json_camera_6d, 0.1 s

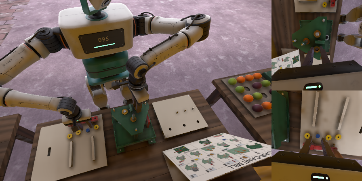R -296 218 724, -1 59 81, -97 20 -16, 42. L 7 86 612, 1 64 77, -41 -70 59, 27. Base. Camera 760, 2 -59 -81
{"right": {"position": [-0.296, 0.218, 0.724], "rotation": [0.254, 0.784, -0.566, -0.967, 0.198, -0.160], "gripper": 0.042}, "left": {"position": [0.007, 0.086, 0.612], "rotation": [-0.911, 0.325, -0.253, -0.412, -0.699, 0.585], "gripper": 0.027}, "base": [0.000, 0.000, 0.000]}

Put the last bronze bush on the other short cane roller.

{"right": {"position": [-0.296, 0.218, 0.724], "rotation": [0.254, 0.784, -0.566, -0.967, 0.198, -0.160], "gripper": 0.042}, "left": {"position": [0.007, 0.087, 0.615], "rotation": [-0.911, 0.326, -0.253, -0.413, -0.698, 0.585], "gripper": 0.000}, "base": [0.000, 0.000, 0.000]}
